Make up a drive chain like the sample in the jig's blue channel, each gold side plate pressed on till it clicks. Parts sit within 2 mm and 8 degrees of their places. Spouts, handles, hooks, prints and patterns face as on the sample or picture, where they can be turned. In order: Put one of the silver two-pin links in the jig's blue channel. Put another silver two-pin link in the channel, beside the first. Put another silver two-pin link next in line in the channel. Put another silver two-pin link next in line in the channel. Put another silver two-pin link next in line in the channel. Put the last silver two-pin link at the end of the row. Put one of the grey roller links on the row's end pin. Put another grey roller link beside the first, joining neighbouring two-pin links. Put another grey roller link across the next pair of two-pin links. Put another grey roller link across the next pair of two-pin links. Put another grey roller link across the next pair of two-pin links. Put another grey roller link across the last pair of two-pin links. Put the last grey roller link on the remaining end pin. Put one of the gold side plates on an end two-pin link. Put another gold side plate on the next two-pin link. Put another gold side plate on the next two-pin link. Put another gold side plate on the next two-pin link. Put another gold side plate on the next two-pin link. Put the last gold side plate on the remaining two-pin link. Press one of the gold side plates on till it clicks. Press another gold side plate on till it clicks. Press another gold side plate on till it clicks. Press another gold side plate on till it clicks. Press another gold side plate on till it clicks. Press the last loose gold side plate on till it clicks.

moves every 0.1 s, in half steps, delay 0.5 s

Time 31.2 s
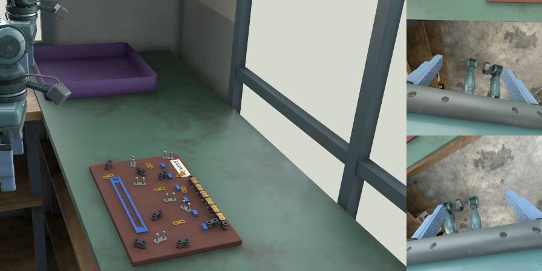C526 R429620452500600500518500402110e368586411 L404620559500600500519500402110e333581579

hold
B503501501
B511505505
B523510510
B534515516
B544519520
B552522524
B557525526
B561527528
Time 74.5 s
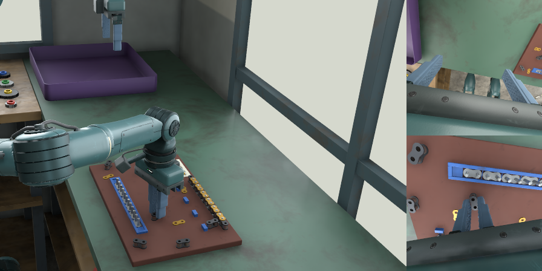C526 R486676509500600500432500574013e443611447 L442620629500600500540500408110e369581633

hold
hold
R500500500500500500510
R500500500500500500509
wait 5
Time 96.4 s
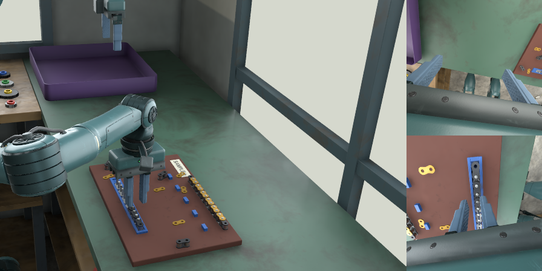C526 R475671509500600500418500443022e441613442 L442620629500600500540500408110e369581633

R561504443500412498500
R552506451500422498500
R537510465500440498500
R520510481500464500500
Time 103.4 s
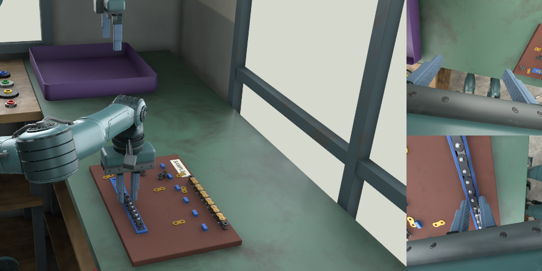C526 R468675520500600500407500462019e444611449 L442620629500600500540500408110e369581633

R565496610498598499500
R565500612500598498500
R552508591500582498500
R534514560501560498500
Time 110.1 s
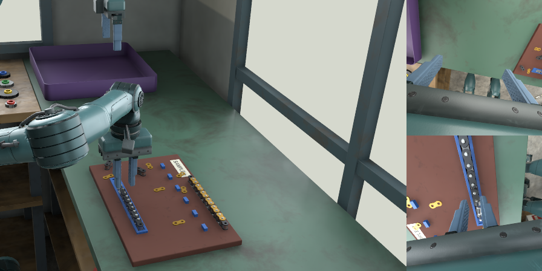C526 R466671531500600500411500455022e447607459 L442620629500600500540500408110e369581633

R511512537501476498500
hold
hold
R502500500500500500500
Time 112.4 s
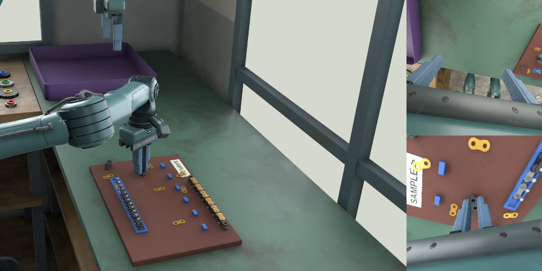C526 R471677556500600500442500419013e453611483 L442620629500600500540500408110e369581633

R453492402500572500500e475478401
R454506406500572502500e474490405
R470512443500546502500
R489510478
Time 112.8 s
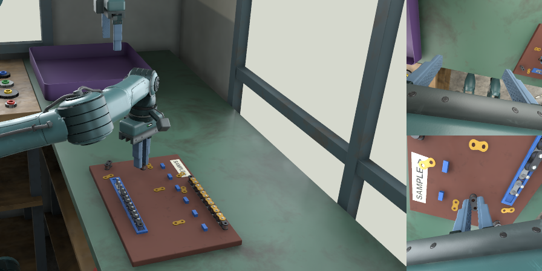C526 R471671555500600500439500421013e452608479 L442620629500600500540500408110e369581633

R500506498498502500500
hold
hold
hold
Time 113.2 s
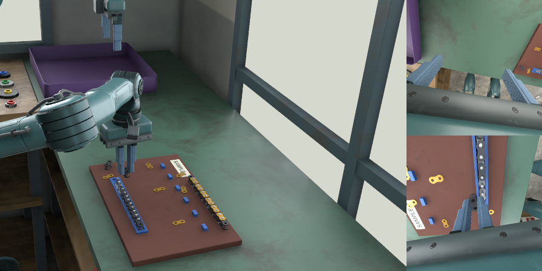C526 R463670538501600500411501454013e448605464 L442620629500600500540500408110e369581633

R498502500
R498506499
R498510499
R500510500
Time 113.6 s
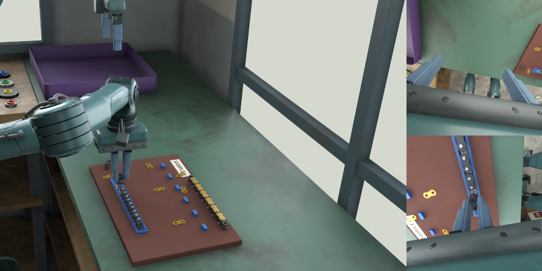C526 R462671535500600500408500461013e447605462 L442620629500600500540500408110e369581633

R500512500
R500512500
R500512500
R502512500
R500512500
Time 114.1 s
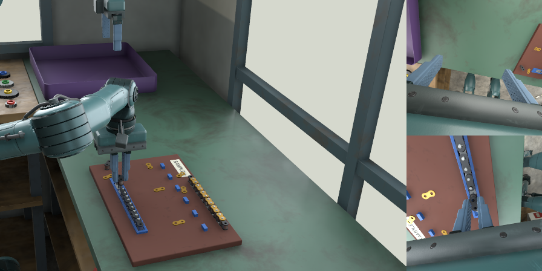C526 R461672535500600500408500461013e448606462 L442620629500600500540500408110e369581633

hold
R498502499
R498502499
R500506500
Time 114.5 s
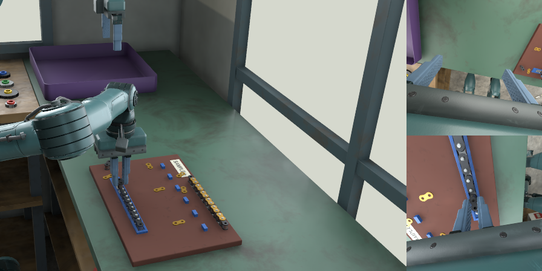C526 R461674535500600500408500461013e448607462 L442620629500600500540500408110e369581633

hold
hold
hold
R500502500500502500510
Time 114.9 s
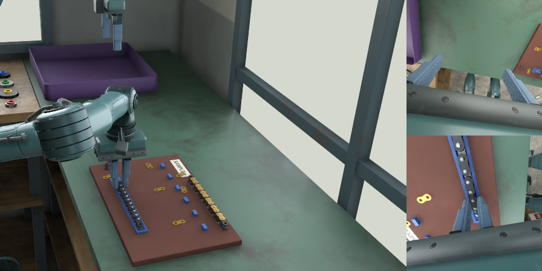C526 R461676535500600500408500461013e448607462 L442620629500600500540500408110e369581633

R500502500500502500506
hold
hold
R500496500
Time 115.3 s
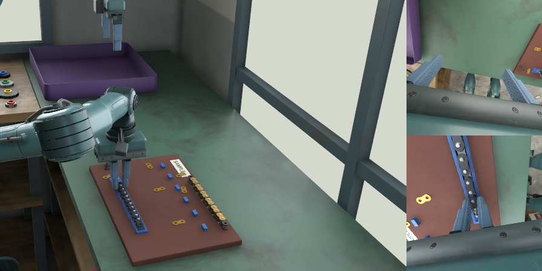C526 R461677535500600500408500461013e448607462 L442620629500600500540500408110e369581633

R500490500
R500484500
R500480500
R499478504500504500503
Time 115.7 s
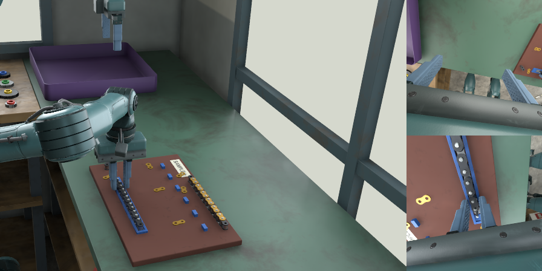C526 R461677535500600500407500462019e448608462 L442620629500600500540500408110e369581633

R493480516500512500500
R486486536500526500500
R476490565500544500500e504474563
R467494586500558500500e503470585
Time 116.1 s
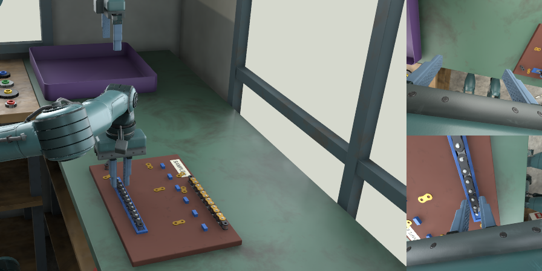C526 R461675535500600500407500462019e448607462 L442620629500600500540500408110e369581633

R462498593500562500500e501474594
R466502584500558500500e497480585
R477508559500544500500
R488510536500528500500
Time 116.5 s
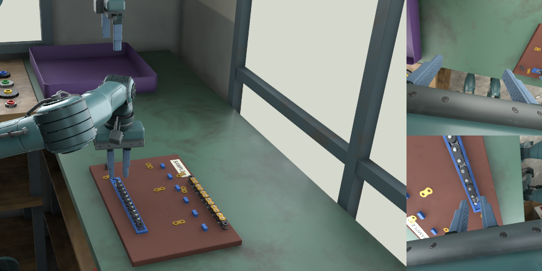C526 R458671542500600500402500479022e448603468 L442620629500600500540500408110e369581633

R495506515
R499502504502504500500
hold
hold
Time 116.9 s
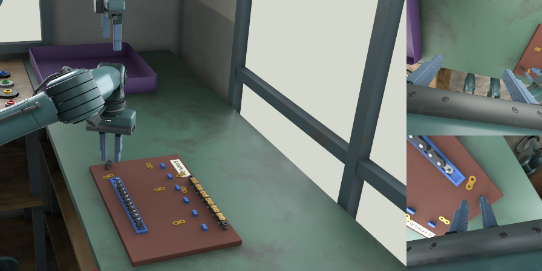C526 R451671559500600500402500519022e448599486 L442620629500600500540500408110e369581633

R496510499
R494520501
R496526501
R498524500500500500478
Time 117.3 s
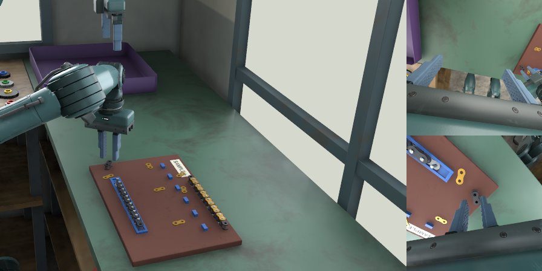C526 R451672561500600500403500525022e448599487 L442620629500600500540500408110e369581633

R500516500
hold
R500502500
hold
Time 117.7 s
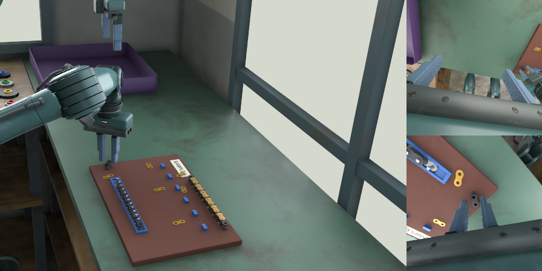C526 R450675561500600500403500525022e449600488 L442620629500600500540500408110e369581633

hold
hold
hold
R500492500
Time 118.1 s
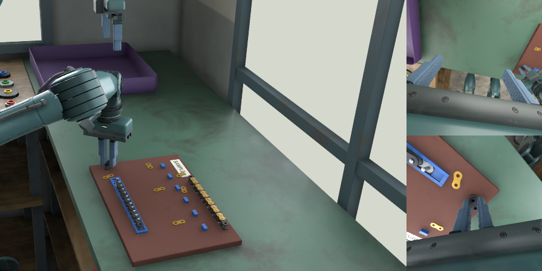C526 R450677561500600500403500525013e449601488 L442620629500600500540500408110e369581633

R500482500
R500470500
R503464493500494500500
R516468463500464500500
R531480431500432500500
R539494413500414502500e504522413
R538506415498416500500
R523510448498446500500
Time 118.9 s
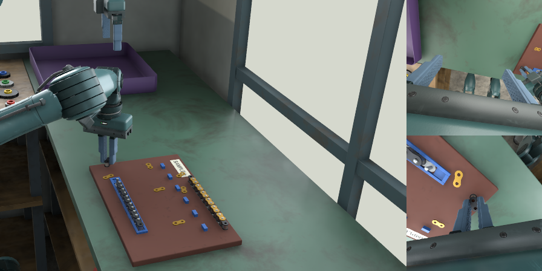C526 R450674561500600500403500524013e448600488 L442620629500600500540500408110e369581633

R508510480
R501506498500496500500
hold
hold
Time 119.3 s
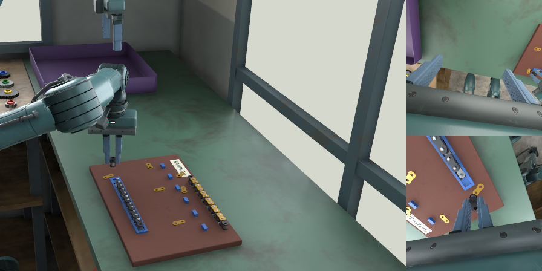C526 R455669549500600501401500484013e449602475 L442620629500600500540500408110e369581633

hold
hold
R498502500
R498506500500502500500
